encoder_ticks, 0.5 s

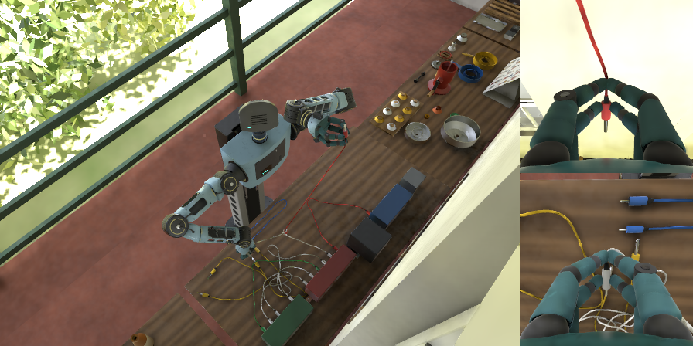R joints 40 97 -81 141 62 -64 -39, 239 -318 876, -5 0 -100, 0 100 0, 0, tips 19 -3 132, 19 7 134, -19 11 131, -19 -11 131. L joints 136 20 -67 100 42 -97 -23, 428 31 1615, 99 0 16, 0 100 0, 0, tips 19 6 130, 19 -5 131, -19 -12 131, -19 12 131. Torso joints 758. Base. Camera 780 -662 2594, -40 35 -85, 71 70 -5
2508,3147,1128,3656,2755,1324,1610,0,19,-3,132,19,7,134,-19,11,131,-19,-11,131,3601,2272,1288,3187,2526,942,1785,0,19,6,130,19,-5,131,-19,-12,131,-19,12,131,758,0,0,2048

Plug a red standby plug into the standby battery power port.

2558,3027,1199,3481,2862,1246,1501,0,19,18,120,19,-27,112,-19,-15,116,-19,15,116,3600,2273,1287,3186,2525,944,1785,0,19,-13,119,19,24,110,-19,19,112,-19,-20,112,758,0,0,2048
